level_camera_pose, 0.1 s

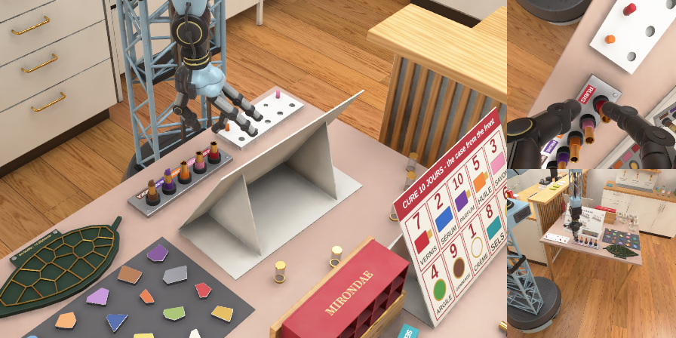R -96 1037 1286, 9 100 -2, 97 -9 -21, 26, tips 0 -26 176, 30 125 157, 0 23 178, -30 125 157. Base. Camera 1982, 1 68 74, 100 -2 0
R476759571509600498597491479026t500500500i500500500m500500500r500500500 B500500500

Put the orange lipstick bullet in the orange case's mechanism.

R478760574509600497596490472026
